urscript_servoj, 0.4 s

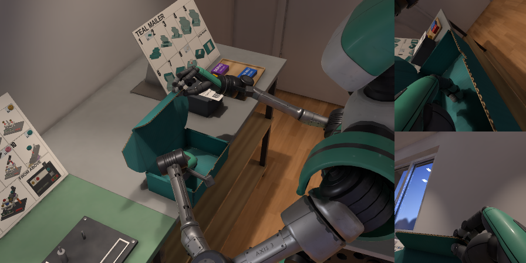R joints 19 18 -6 103 113 -31 -58, 586 -97 976, 52 81 -27, 47 -1 88, 0, tips 17 41 123, 25 53 126, 3 52 124, -10 43 56, -22 42 51. L joints 52 36 -57 97 70 -56 -48, 509 32 758, 25 -2 -97, -5 100 -3, 61, tips 12 -9 124, 21 -85 125, 6 -85 125, -10 -40 64, -21 -39 58. Torso joints 204. Base. Camera 84 734 1635, 36 -68 -64, -89 -46 -1
servoj([0.3334, 0.3143, -0.1054, 1.7950, 1.9739, -0.5329, -1.0175]) # right
rq_move(255) # right
set_thumb([0.017, 0.041, 0.123]) # right
set_index([0.025, 0.053, 0.126]) # right
set_middle([0.003, 0.052, 0.124]) # right
set_ring([-0.010, 0.043, 0.056]) # right
set_little([-0.022, 0.042, 0.051]) # right
servoj([0.9032, 0.6270, -1.0015, 1.6968, 1.2170, -0.9777, -0.8339]) # left
rq_move(93) # left
set_thumb([0.012, -0.009, 0.124]) # left
set_index([0.021, -0.085, 0.125]) # left
set_middle([0.006, -0.085, 0.125]) # left
set_ring([-0.010, -0.040, 0.064]) # left
set_little([-0.021, -0.039, 0.058]) # left
set_torso([0.204])
set_base([0.000, 0.000, 0.0000])

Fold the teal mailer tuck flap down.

servoj([0.4507, 0.1294, -0.0235, 1.4262, 2.2700, -0.8615, -1.6473]) # right
rq_move(254) # right
set_thumb([0.016, 0.072, 0.107]) # right
set_index([0.016, 0.027, 0.113]) # right
set_middle([0.005, 0.037, 0.115]) # right
set_ring([-0.010, 0.042, 0.056]) # right
set_little([-0.021, 0.041, 0.052]) # right
servoj([0.8948, 0.6194, -1.0108, 1.6665, 1.2241, -0.9723, -0.8604]) # left
set_thumb([0.015, -0.009, 0.124]) # left
set_index([0.023, -0.085, 0.125]) # left
set_little([-0.021, -0.040, 0.058]) # left
set_torso([0.203])
set_base([0.000, 0.000, -0.0004])
